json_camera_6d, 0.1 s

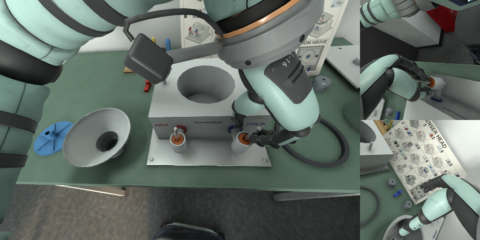R 354 -115 127, 7 56 83, -29 -78 55, 81, tips 13 -10 103, 18 89 104, 3 90 105. L 102 14 188, 6 38 92, -80 -54 27, 17, tips 12 -24 104, 20 -52 105, 5 -55 105. Base. Camera 286, -7 -56 -83
{"right": {"position": [0.354, -0.115, 0.127], "rotation": [-0.954, 0.281, -0.106, -0.291, -0.779, 0.555], "gripper": 0.081, "thumb": [0.013, -0.010, 0.103], "index": [0.018, 0.089, 0.104], "middle": [0.003, 0.090, 0.105]}, "left": {"position": [0.102, 0.014, 0.188], "rotation": [-0.603, 0.753, -0.264, -0.795, -0.540, 0.275], "gripper": 0.017, "thumb": [0.012, -0.024, 0.104], "index": [0.020, -0.052, 0.105], "middle": [0.005, -0.055, 0.105]}, "base": [0.000, 0.000, 0.000]}

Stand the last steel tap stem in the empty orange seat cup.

{"right": {"position": [0.354, -0.115, 0.127], "rotation": [-0.954, 0.282, -0.105, -0.291, -0.779, 0.555], "gripper": 0.081, "thumb": [0.013, -0.010, 0.103], "index": [0.018, 0.089, 0.104], "middle": [0.003, 0.090, 0.105]}, "left": {"position": [0.102, 0.014, 0.188], "rotation": [-0.603, 0.753, -0.264, -0.795, -0.540, 0.275], "gripper": 0.030, "thumb": [0.013, -0.021, 0.104], "index": [0.019, -0.063, 0.104], "middle": [0.005, -0.062, 0.105]}, "base": [0.000, 0.000, 0.000]}
